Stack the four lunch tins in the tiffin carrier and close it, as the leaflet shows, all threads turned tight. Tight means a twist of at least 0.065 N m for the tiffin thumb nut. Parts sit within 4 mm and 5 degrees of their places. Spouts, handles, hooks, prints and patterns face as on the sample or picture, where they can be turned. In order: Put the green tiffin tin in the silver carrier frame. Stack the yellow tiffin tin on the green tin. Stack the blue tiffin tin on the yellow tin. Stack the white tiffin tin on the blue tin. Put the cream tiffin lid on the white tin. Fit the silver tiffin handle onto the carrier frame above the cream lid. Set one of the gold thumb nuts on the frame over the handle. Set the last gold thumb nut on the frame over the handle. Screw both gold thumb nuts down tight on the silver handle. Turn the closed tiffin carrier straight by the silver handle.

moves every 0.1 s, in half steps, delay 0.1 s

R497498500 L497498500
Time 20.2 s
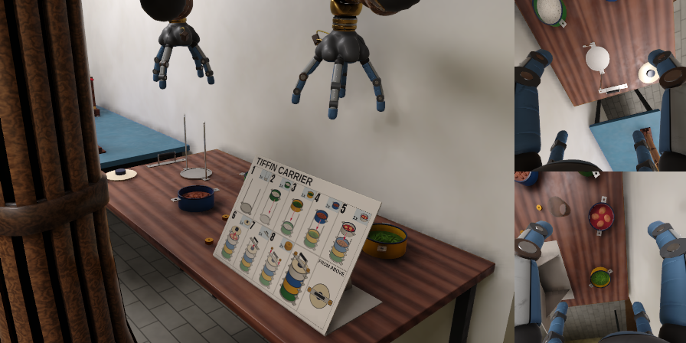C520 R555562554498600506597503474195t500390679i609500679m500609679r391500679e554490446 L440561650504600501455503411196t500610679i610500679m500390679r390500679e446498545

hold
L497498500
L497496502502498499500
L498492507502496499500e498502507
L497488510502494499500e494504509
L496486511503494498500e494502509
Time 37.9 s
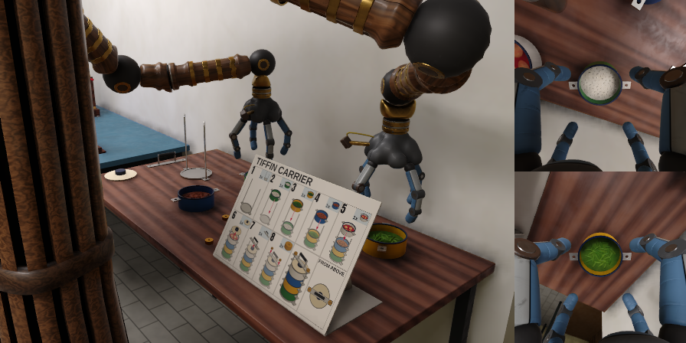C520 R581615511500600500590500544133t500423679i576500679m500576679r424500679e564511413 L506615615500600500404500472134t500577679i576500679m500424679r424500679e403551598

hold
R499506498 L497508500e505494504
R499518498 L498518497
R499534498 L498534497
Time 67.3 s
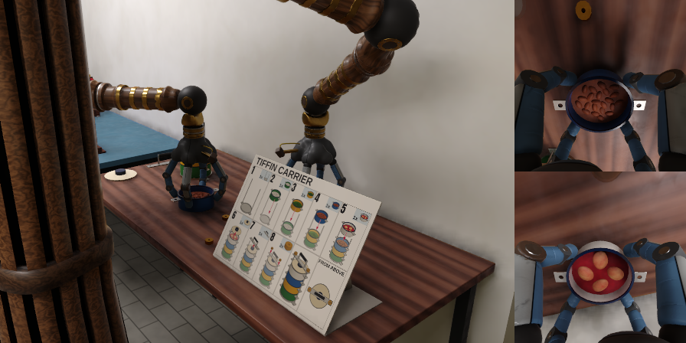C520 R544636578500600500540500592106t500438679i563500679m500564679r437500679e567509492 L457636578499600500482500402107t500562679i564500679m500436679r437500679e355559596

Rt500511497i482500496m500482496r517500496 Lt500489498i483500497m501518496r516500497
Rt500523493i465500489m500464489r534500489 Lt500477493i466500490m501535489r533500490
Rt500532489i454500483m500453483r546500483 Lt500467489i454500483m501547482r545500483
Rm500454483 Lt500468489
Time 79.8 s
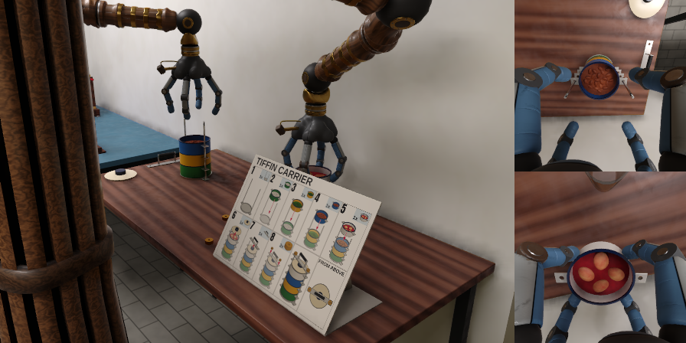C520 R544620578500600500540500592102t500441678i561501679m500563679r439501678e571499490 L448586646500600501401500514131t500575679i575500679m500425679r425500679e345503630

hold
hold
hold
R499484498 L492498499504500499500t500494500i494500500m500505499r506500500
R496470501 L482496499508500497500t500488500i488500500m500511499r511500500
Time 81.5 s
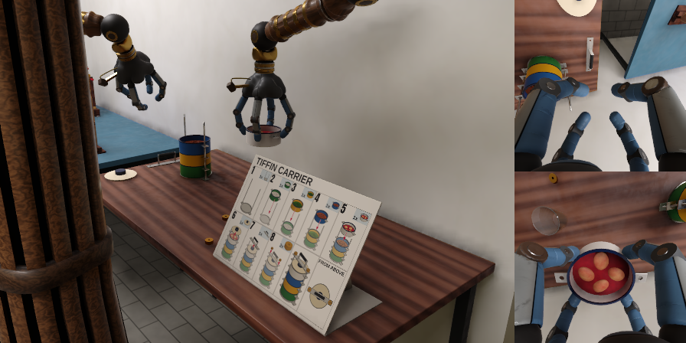C520 R505594605499600500530501595102t500441678i561501679m500563679r439501678e557488521 L405578654515583554402508516057t500538677i538500677m500462677r463500677e293499604

R419462555503492500500e444490566 L402482515505496514500t500490496i485500494m500515494r516500494
R419460555500494500500e439494565 L401482514505496514500t500499500i499500500m500501500r501500500
R421460554500494500500e433490567 L401482514507496512500t500502501
R418462554503494500500e430492564 L401482514510494513500
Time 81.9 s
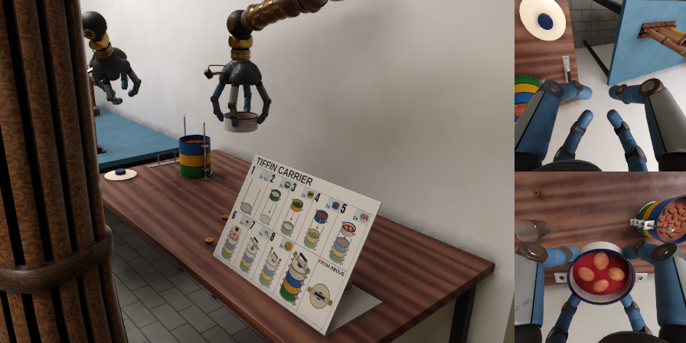C520 R485585620499600499524501597102t500441678i561501679m500563679r439501678e541485539 L380574658505581559401497513048t500534677i533500677m500467677r468500677e278486591

R419462555503494500500e426492562 L412482513508494511500
R419462555501492502500e423492557 L429486508507496510500
R422460556503492500500e421494554 L449490505506498508500
R422464553503494500500e417492552 L467492502504498505500
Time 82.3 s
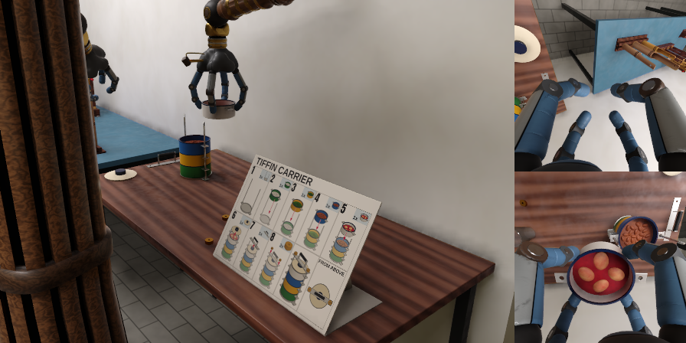C520 R467577633499600499519501598102t500441678i561501679m500563679r439501678e525483551 L362571662497577564401489509056t500538679i537500679m500462679r463500679e272480582

R423476550503494500500e413498550
R432490546502494499500e414508542 L496496498
R451516531e430518530
R471536519501498502500e450526517
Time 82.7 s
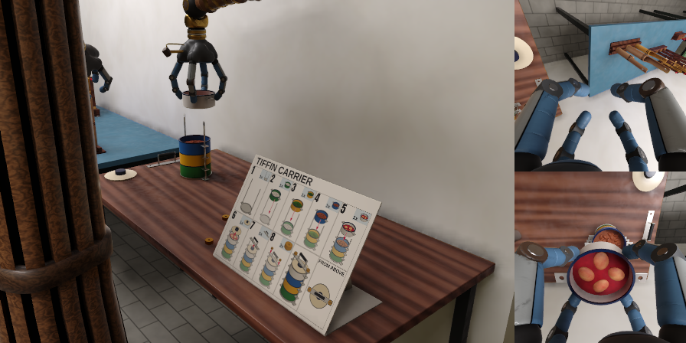C520 R452574643499600499515501599102t500441678i561501679m500563679r439501678e512483558 L359571662496577564401488509056t500538679i537500679m500462679r463500679e271479581

R488538507e468526511
R497526500m500453482r544503483
R499512496
R502500496
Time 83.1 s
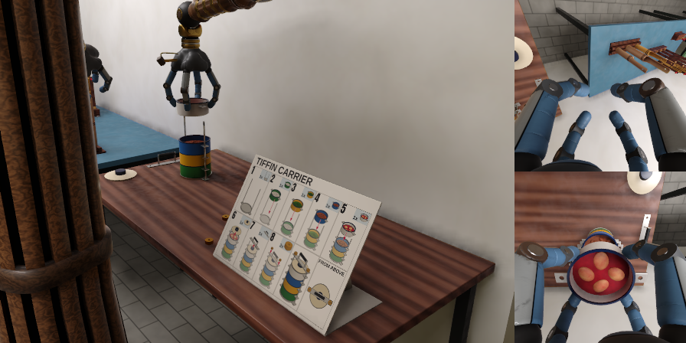C520 R448582646499600499514501599102t500441678i561501679m500563679r439501678e505488560 L359571662496576564401488509056t500538679i537500679m500462679r463500679e271479581

hold
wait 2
R500496497
R502496496
L503496498
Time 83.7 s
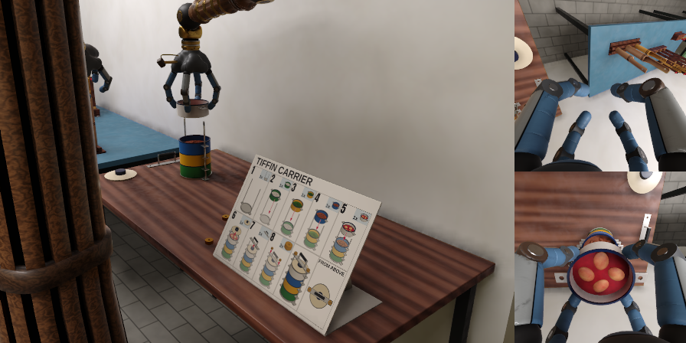C520 R448582646499600500514501599102t500441678i561501679m500563679r439501678e505488560 L359571662496576564401488509056t500538679i537500679m500462679r463500679e271479581

hold
L502498496
hold
hold
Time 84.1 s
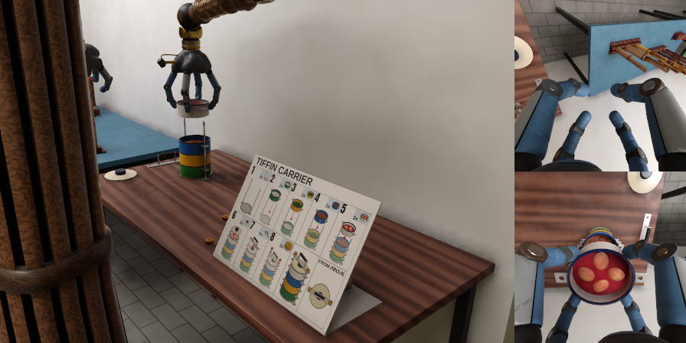C520 R448582646499600500514500599102t500441678i561501679m500563679r439501678e506488560 L359571662496576564401488509056t500538679i537500679m500462679r463500679e271479581

R502502496502500499500
R502512496503500498500
R502526496
R499536496
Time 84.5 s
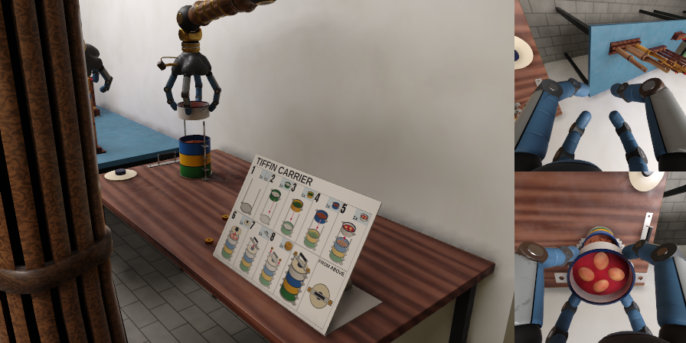C520 R449586646500600501514499599102t500441678i561501679m500563679r439501678e505490560 L359570662496576564401488509056t500538679i537500679m500462679r463500679e271479581

R499534496
R500524497
R500516497
R500514497e484508505
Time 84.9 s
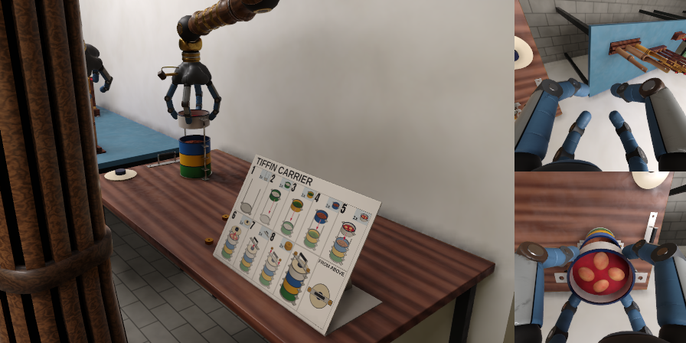C520 R449593646500600501514499599102t500441678i561501679m500563679r439501678e504494560 L359571662496576564401488509056t500538679i537500679m500462679r463500679e271479581

R502512496e483504508
R500508497
R499504496
R500498497
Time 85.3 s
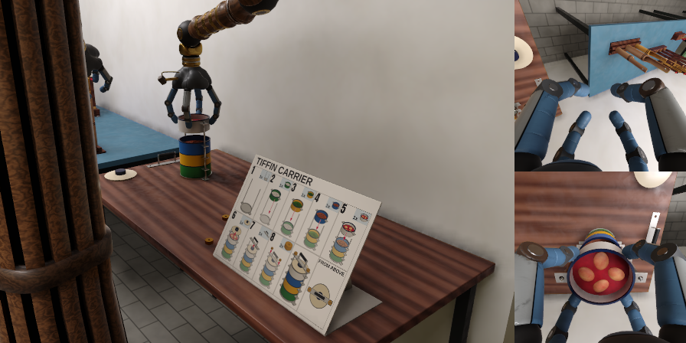C520 R449596646500600501514499599102t500441678i561501679m500563679r439501678e503495560 L359571662496576564401488509056t500538679i537500679m500462679r463500679e271479581

hold
hold
R500506497
R502520496
R502528496
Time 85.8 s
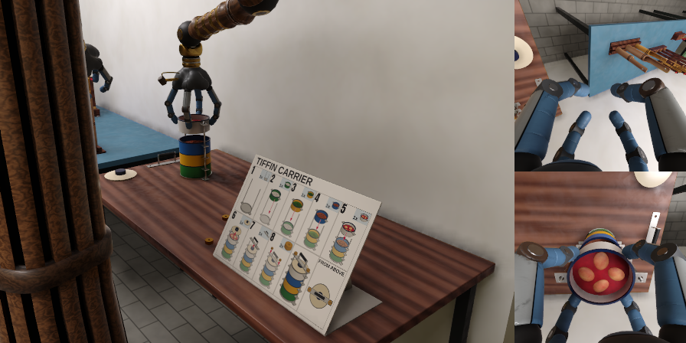C520 R449597646500600501514499599102t500441678i561501679m500563679r439501678e502496560 L359570662496576564401488509056t500538679i537500679m500462679r463500679e271479581

R500526497
R499522496
R499514496
R500506497
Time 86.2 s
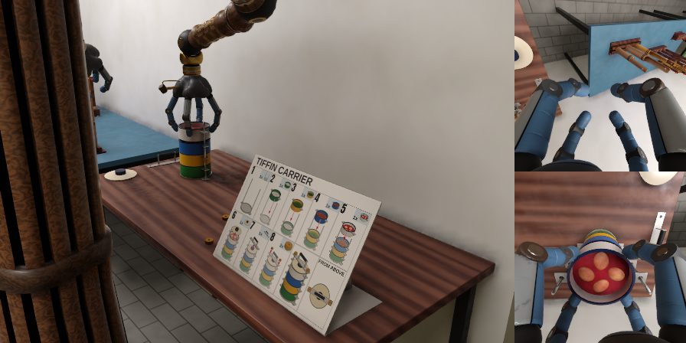C520 R449604646500600501514499599102t500441678i561501679m500563679r439501678e501500560 L359571662496576564401488509056t500538679i537500679m500462679r463500679e271479581

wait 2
R502498496t500522494i465502489m499464489r534502490
Rt500508499i488501498m500487498r512501498
Rt500499500i501500500m500500501r499500500
Rt500499500m500501500r499500500
Rt500498500i501500500m500501500r499500500
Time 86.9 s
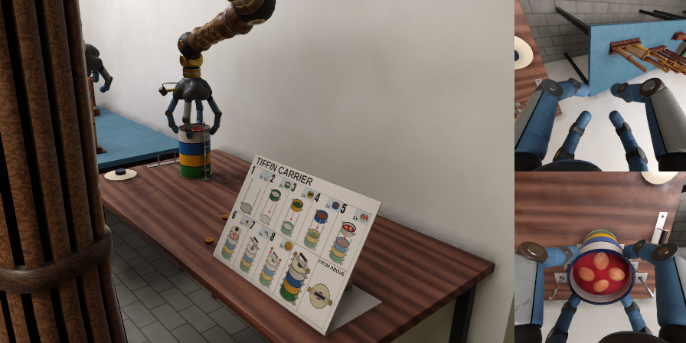C520 R449604646500600501514499599107t500439679i563501679m500566679r437501678e500500560 L359571662496576564401488509056t500538679i537500679m500462679r463500679e271479581

Rt500498500i501500500m500501500r499500500
Rt500494500i505500500m500504500r495500500
Rt500489500i512499500m500511499r488500500
Rt500489500
Ri507500500m500506499r493499500
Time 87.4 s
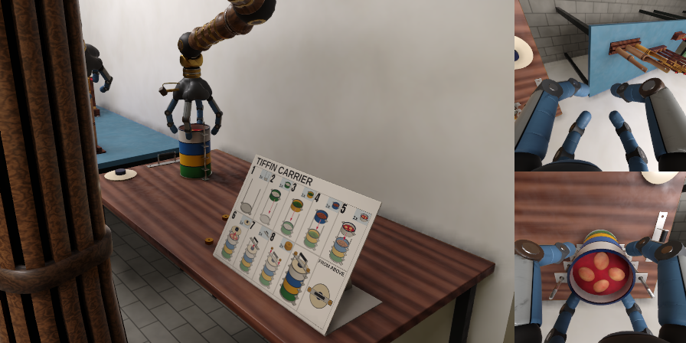C520 R449604646500600501514499599126t500428679i573500679m500574679r428501679e500500559 L359571662496576564401488509056t500538679i537500679m500462679r463500679e271479581

Ri502500500m500501500
hold
R500496497
R500488497
R500478497
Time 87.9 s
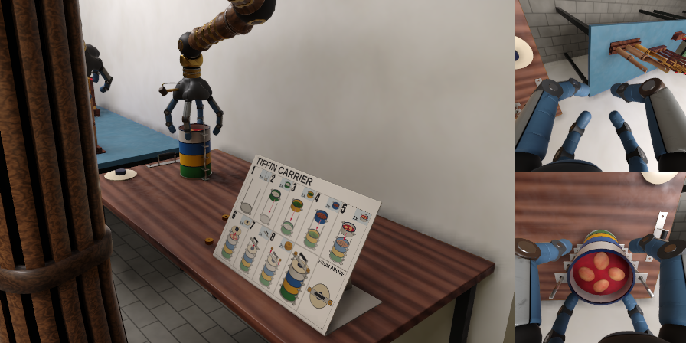C520 R449604646500600501514499599129t500426679i575500679m500575679r426500679e500500560 L359571662496576564401488509056t500538679i537500679m500462679r463500679e271479581

R500462497
R500446497e502468509
R500428497
R499418496
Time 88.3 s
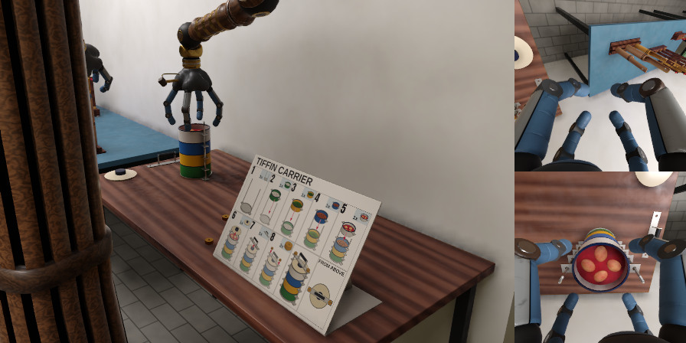C520 R449592646500600501514499599129t500426679i575500679m500575679r426500679e504493560 L359571662496576564401488509056t500538679i537500679m500462679r463500679e271479581

R500422497
R500434497e501468504
R500454497e495474506
R500468497
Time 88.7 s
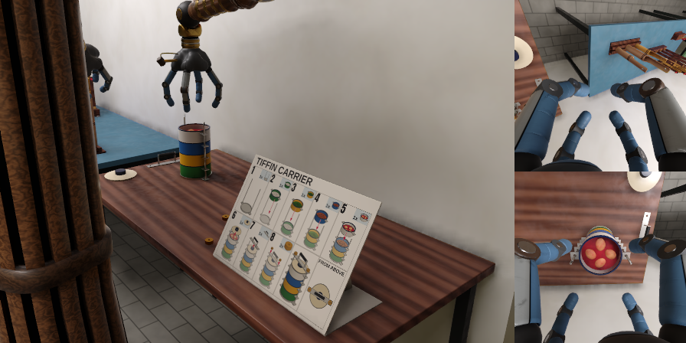C520 R449578646500600501514499599129t500426679i575500679m500575679r425500679e507485560 L359570662496576564401488509056t500538679i537500679m500462679r463500679e271479581

hold
R500494497
hold
hold
B500502500
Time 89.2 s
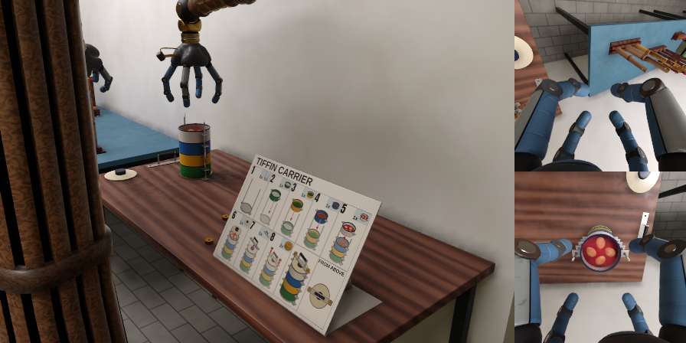C520 R449577646500600501514499599129t500426679i575500679m500575679r425500679e507485560 L359570662496576564401488509056t500538679i537500679m500462679r463500679e271479581

B499507499
B498514498
B498522498
B497530497
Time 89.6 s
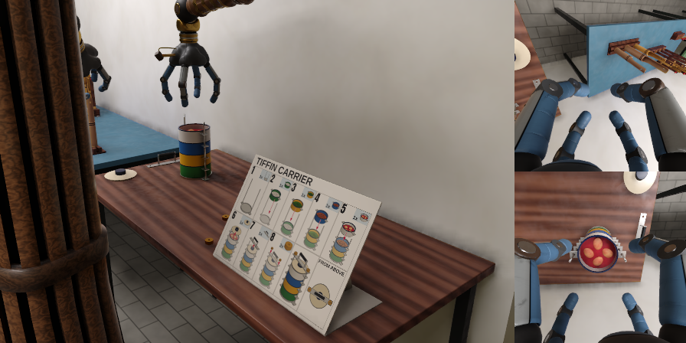C520 R446577647500600501514499599129t500426679i575500679m500575679r425500679e504485561 L357570664496576564401487509056t500538679i537500679m500462679r463500679e269479583

B496536496
B496541496
B496545496
B495548495
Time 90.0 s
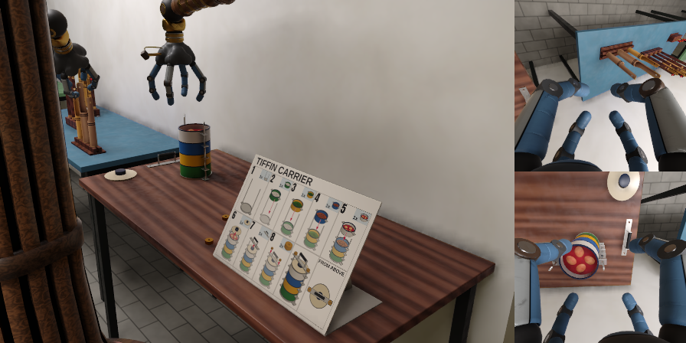C520 R433577655500600501515499599129t500426679i575500679m500575679r425500679e492485568 L344571673497576564401488510056t500538679i537500679m500462679r463500679e256479592

B494550495
B495551495
B495550495
B495549495
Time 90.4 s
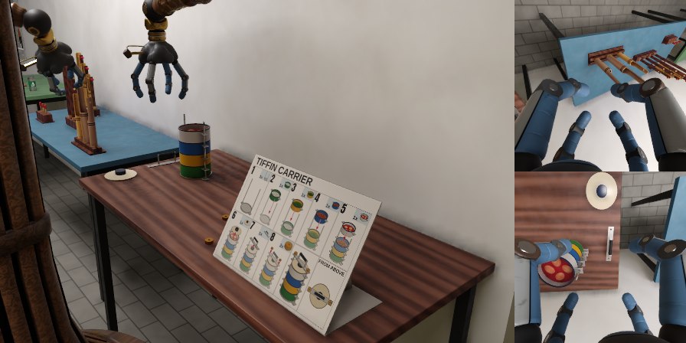C520 R416577665500600501517499599129t500426679i575500679m500575679r425500679e474485577 L327570684498576564401488512056t500538679i537500679m500462679r463500679e239479605

B495546495
B496542495
B496537496
L502496496501500502500 B497532497
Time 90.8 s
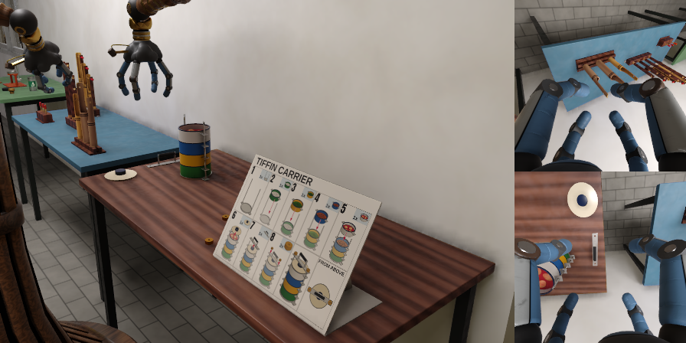C520 R402577675500600501518499598129t500426679i575500679m500575679r425500679e458485585 L313571695499577564402488513056t500538679i537500679m500462679r463500679e223479617

B497525498
B498517499
B499510499
hold
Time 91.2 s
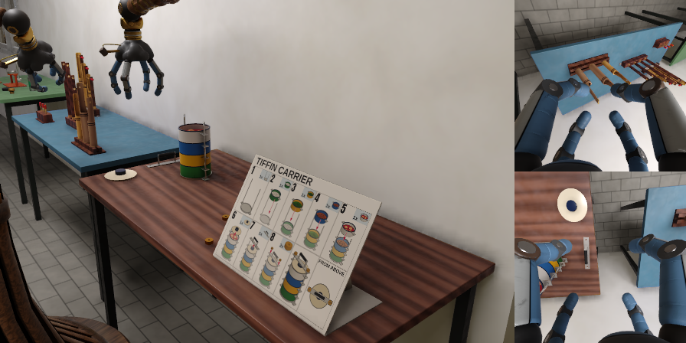C520 R394577680500600501519499598129t500426679i575500679m500575679r425500679e448484591 L305571701499576565402487514056t500538679i537500679m500462679r463500679e214479625

hold
hold
hold
hold
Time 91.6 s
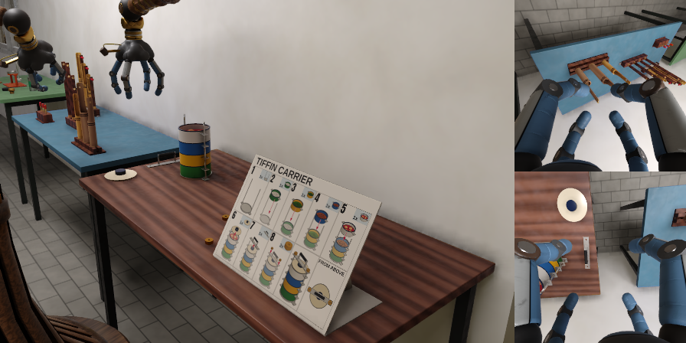C520 R395577679500600501519499598129t500426679i575500679m500575679r425500679e448485591 L306570701499576565402487514056t500538679i537500679m500462679r463500679e214479625

hold
hold
hold
hold
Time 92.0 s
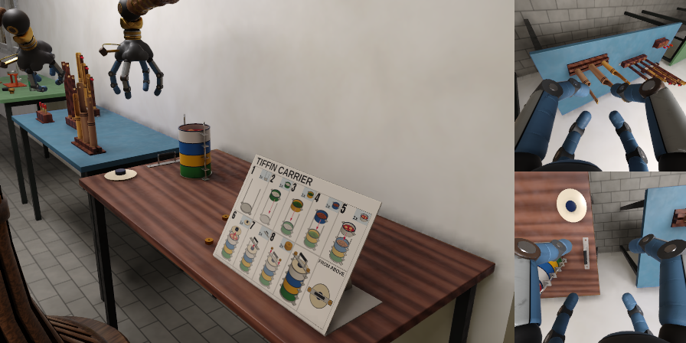C520 R394577680500600501519499598129t500426679i575500679m500575679r425500679e448485591 L305571701499576565402487514056t500538679i537500679m500462679r463500679e214479625

R508498488504500499500t500505500i496500500m500495500r505500500 L508502491
R518498478509500498500t500510500i490500500m500490500r510500500 L517510483500500497500
R532498463516500497500t500512500i488500500m500488500r512500500 L534518472498502494500
R543498449523500497500t500512500i488500500m500488500r512500500e585484453 L548524461496502493500
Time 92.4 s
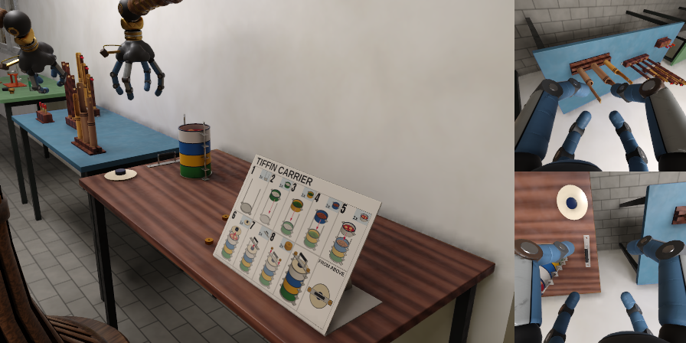C520 R397577677501600506519494598116t500433679i569500679m500569679r432500679e452484589 L308572699500576564402489514056t500538679i537500679m500462679r463500679e214481625

R555498434529500494500t500512500i488500500m500488500r512500500e597478441 L559532452495502491500
R559498428532500495500t500512500i488500500m500488500r512500500e599484428 L565538447497502490500
R563500425533500496500t500512500i488500500m500488500r512500500e594488422 L569540446497504490500
R564500424535500495500t500512500i488500500m500488500r512500500 L572542443495504488500
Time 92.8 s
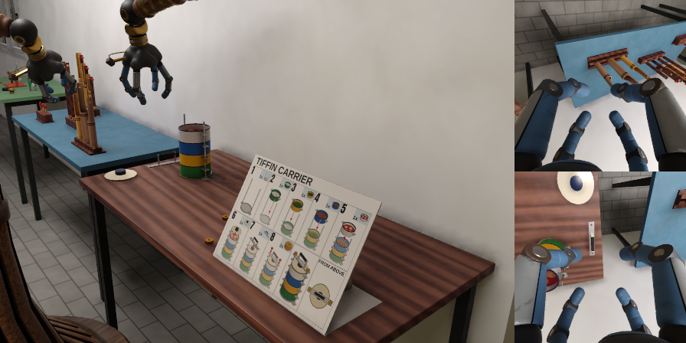C520 R411576662506595532518468593083t500450679i553500679m500552679r448500679e479479571 L324581687508578562401497517056t500538679i537500679m500462679r463500679e219496629

R566502420533500493500t500512500i488500500m500488500r512500500 L571544441495502488500
R567500418531500493500t500512500i488500500m500488500r512500500e574514408 L571542441495504488500
R570500419526500491500t500512500i487500500m500488500r512500500e566514407 L572542443494504487500
R570502419522500489500t500511500i487500500m500488500r512500500e560518403 L572542443494504487500
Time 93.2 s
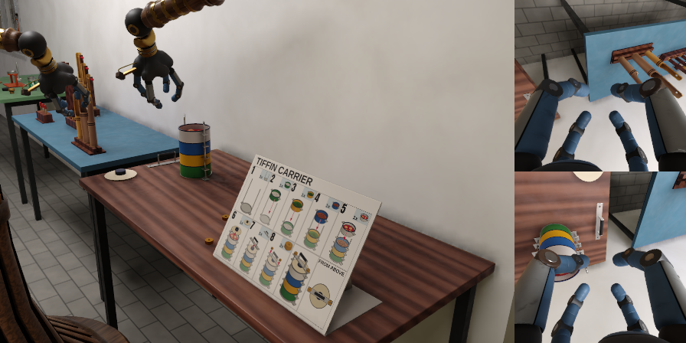C520 R426577645511584553516446583053t500465679i538500679m500538679r462500679e497481550 L340591675517579558402507519056t500538679i537500679m500462679r463500679e226513630

R572502420518502490500t500505500i489500500m500489500r511500500e550514407 L571542441491504489500
R570500421511504491500t500504500i494500500m500494500r505500500e542504413 L571542444489502493500
R570500421505504491500t500502500i497500499m500497499r503500499e535494419 L573542445483502498500
R571500423501504489500t500508497i490500495m500490495r509500495e528482427 L572540446477502503500
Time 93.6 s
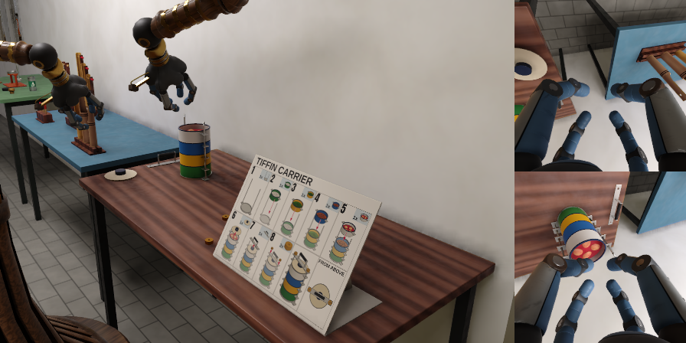C520 R442577628518577561513437577037t500472679i528500679m500529679r471500679e507482529 L356601662522583551403514520056t500538679i538500679m500462679r463500679e238527633

R571500423497504487500t500501500i499500500m500498500r502500500e526470431 L569536451471500509500
R570500421495504488500i501500501e521468434 L563536453468500511500
R571500423494506489500e519466432 L558532457467500514500
R571498423491506489500e516464435 L553526461469500515500
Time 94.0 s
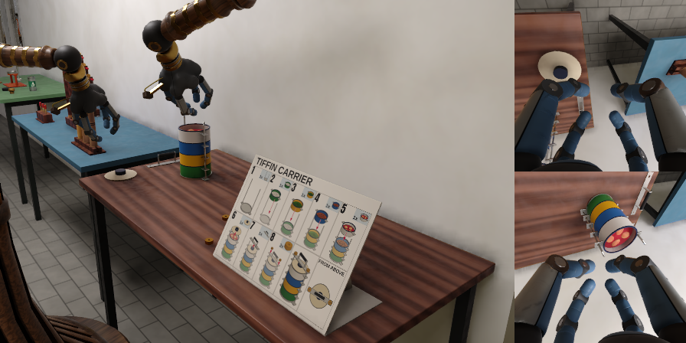C520 R456577614525577559510437577032t500474679i526500679m500526679r474500678e511477517 L368609653516593533402511517056t500538679i538500679m500462679r463500679e251534639

R568498423491504489500t500499500m500501500e510460437 L552526462469500515500
R570500421491504489500e507458437 L549528465469500515500
R568500423491506489500e506458438 L544530469472498513500
R570498424488506489500e503456441 L538528474478498511500
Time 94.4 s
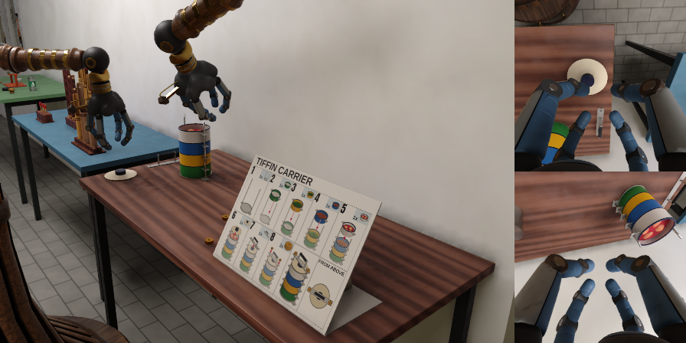C520 R474577595534578552508442581034t500473679i527500679m500527679r473500679e514466498 L380616643503600508401502515056t500538679i538500679m500462679r463500679e274541646

R568498423488506489500e498456447 L523526484485500507500
R567498424490506490500e495454450 L508524491
R560498432490506490500e496460454 L500514497497500500500
R551498442491504492500e495482453 L499504498
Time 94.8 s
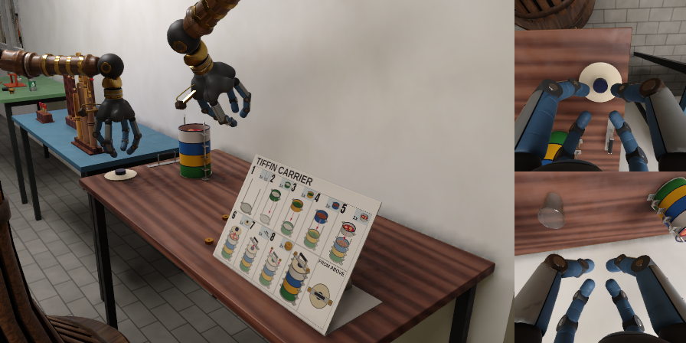C520 R489577578542579545507448585034t500473679i527500679m500527679r473500679e513457485 L384621640499600500401499515056t500538679i538500679m500462679r463500679e280544646

R537498459495504494500e497502456
R522500474496502495500e499512464
R510500487e500508482
Re500504497
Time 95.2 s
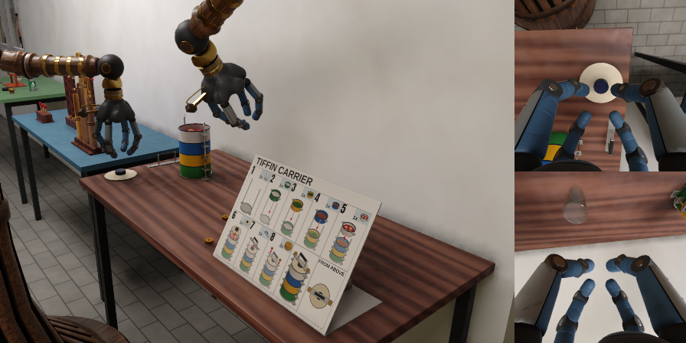C520 R495577572545579541506451587034t500473679i527500679m500527679r473500679e513458476 L384621641500600500401500515056t500538679i538500679m500462679r463500679e280544646

hold
R497498500
hold
hold
R497498500 L497500500
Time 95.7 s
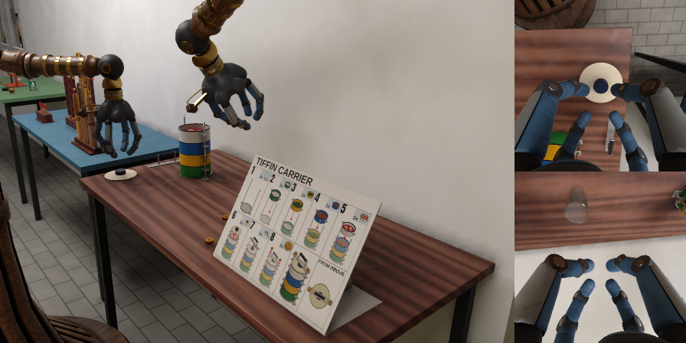C520 R495577572545579541506451587034t500473679i527500679m500527679r473500679e513458476 L384621641500600500401500515056t500538679i538500679m500462679r463500679e280544646

R496498501 L496500501
hold
hold
hold
L499510498
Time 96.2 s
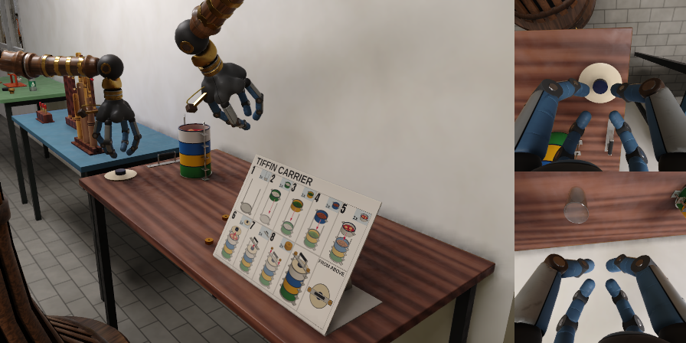C520 R495577572545579541506451587034t500473679i527500679m500527679r473500679e513458477 L383622641500600500401500515056t500538679i538500679m500462679r463500679e279544646

L499524498
L497542500
L496554498
L497556497
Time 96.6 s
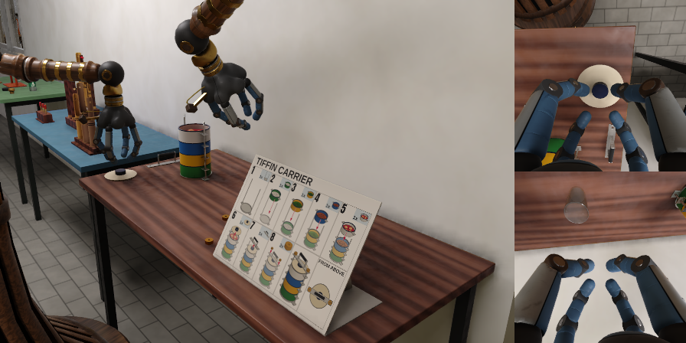C520 R495577572545579541506451587034t500473679i527500679m500527679r473500679e513458477 L383629641500600500401500515056t500538679i538500679m500462679r463500679e280546644

L497546500
L499534498
L499524498
hold
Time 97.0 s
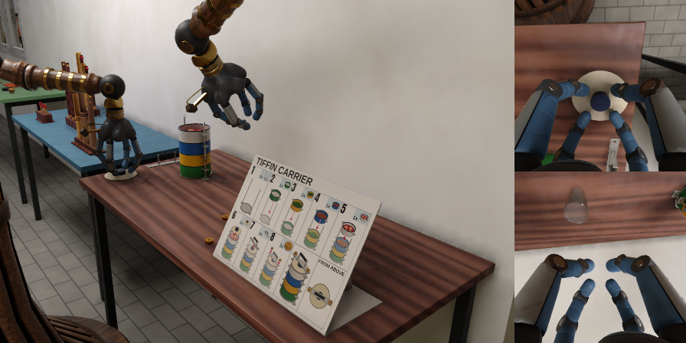C520 R495577572545579541506451587034t500473679i527500679m500527679r473500679e513458477 L383639641500600500401500515056t500538679i538500679m500462679r463500679e281549641

L497502500
hold
Lr499501500
Lt500497500i498500500m500502500r502501500
Lt500492500i492500500m500508500r508500500
Lt500488500i488500500m500511500r511500500
